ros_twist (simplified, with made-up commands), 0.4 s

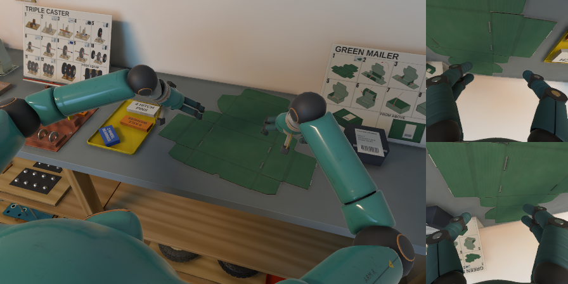R 615 -245 1000, 56 11 -82, 1 99 14, 90, tips 0 -55 146, 12 52 147, -12 52 147. L 633 66 1004, 61 -21 -76, 20 97 -11, 88, tips 0 55 146, 12 -50 147, -12 -50 147. Base. Camera -47 -207 1551, 71 19 -68, 28 -96 2

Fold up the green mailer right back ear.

right_twist: {linear: {x: 0.163, y: 0.000, z: -0.065}, angular: {x: 0.14, y: -0.11, z: -0.02}}
right_gripper: {position: 0.076}
right_thumb: {thumb_x: 0.000, thumb_y: 0.007, thumb_z: 0.001}
right_index: {index_x: 0.000, index_y: -0.003, index_z: 0.000}
right_middle: {middle_x: 0.000, middle_y: -0.003, middle_z: 0.000}
left_twist: {linear: {x: 0.198, y: -0.078, z: -0.055}, angular: {x: -0.18, y: -0.16, z: -0.26}}
left_gripper: {position: 0.075}
left_thumb: {thumb_x: 0.000, thumb_y: -0.008, thumb_z: 0.000}
left_index: {index_x: 0.000, index_y: 0.006, index_z: 0.000}
left_middle: {middle_x: 0.000, middle_y: 0.006, middle_z: 0.000}
cmd_vel: {linear: {x: 0.000, y: 0.000}, angular: {z: 0.000}}
